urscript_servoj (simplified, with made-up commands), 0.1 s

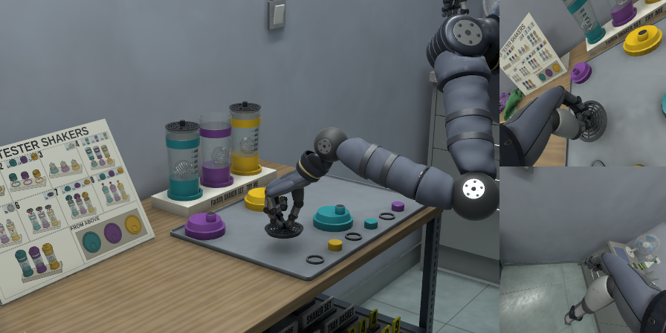R joints 100 19 -71 88 -116 98 -117, 588 -31 449, 0 0 -100, 100 0 0, 96, tips 15 -12 123, 21 106 124, 4 106 125, -13 107 122, -28 104 102. L joints -41 5 63 125 30 -67 13, 140 575 69, 0 1 -100, -54 -84 -1, 3, tips 15 -36 124, 25 -55 126, 6 -53 125, -10 -41 57, -22 -41 51. Torso joints 779. Base. Camera -1439 1007 738, 93 -21 -31, -22 -98 0
right: servoj([1.7534, 0.3282, -1.2421, 1.5408, -2.0171, 1.7115, -2.0342])
right: rq_move(0)
right: set_thumb([0.015, -0.012, 0.123])
right: set_index([0.021, 0.106, 0.124])
right: set_middle([0.004, 0.106, 0.125])
right: set_ring([-0.013, 0.107, 0.122])
right: set_little([-0.028, 0.104, 0.102])
left: servoj([-0.7082, 0.0829, 1.1038, 2.1776, 0.5304, -1.1740, 0.2263])
left: rq_move(248)
left: set_thumb([0.015, -0.036, 0.124])
left: set_index([0.025, -0.055, 0.126])
left: set_middle([0.006, -0.053, 0.125])
left: set_ring([-0.010, -0.041, 0.057])
left: set_little([-0.022, -0.041, 0.051])
set_torso([0.779])
set_base([0.000, 0.000, 0.0000])

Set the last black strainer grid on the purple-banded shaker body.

right: servoj([1.7522, 0.3277, -1.2430, 1.5424, -2.0181, 1.7111, -2.0322])
left: servoj([-0.6757, 0.1633, 1.0150, 2.2800, 0.4830, -1.2975, 0.3225])
left: rq_move(255)
left: set_thumb([0.017, -0.052, 0.118])
left: set_index([0.022, -0.045, 0.122])
left: set_middle([0.005, -0.047, 0.121])
left: set_ring([-0.010, -0.042, 0.056])
left: set_little([-0.021, -0.041, 0.051])
set_torso([0.780])
set_base([0.000, 0.000, -0.0004])
